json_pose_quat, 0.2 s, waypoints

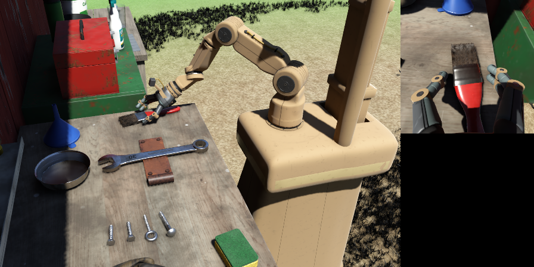R 480 -234 902, 82 0 -57, 7 -99 11, 67, tips 0 -41 122, 10 40 123, -10 41 123. Camera 585 923 1612, -21 -79 -57, -97 26 0
{"arm": {"position": [0.480, -0.234, 0.902], "rotation": [0.031, 0.886, 0.057, 0.460], "gripper": 0.067, "thumb": [0.000, -0.041, 0.122], "index": [0.010, 0.040, 0.123], "middle": [-0.010, 0.041, 0.123]}}

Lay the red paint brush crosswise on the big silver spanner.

{"arm": {"position": [0.481, -0.234, 0.896], "gripper": 0.068, "middle": [-0.010, 0.040, 0.123]}}
